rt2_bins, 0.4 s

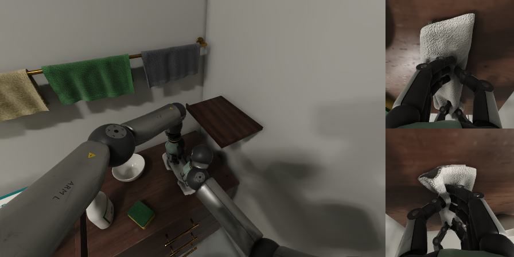R 526 -55 41, 22 16 -96, -43 90 5, 4, tips 0 -16 144, 23 1 145, 0 5 146, -23 1 146. L 647 0 43, 1 1 -100, 35 -94 0, 6, tips 0 17 144, 23 1 145, 0 -6 146, -23 -4 146. Base. Head -8 42. Camera 139 -13 706, 73 -10 -67, -14 -99 0

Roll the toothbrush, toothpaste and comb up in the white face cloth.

0 128 128 140 126 124 128 254 128 128 128 128 128 128 128 128 128 128 128 128 128 127 140 122 126 129 254 128 127 128 128 129 128 128 130 128 128 130 128 128 128 128 128 128
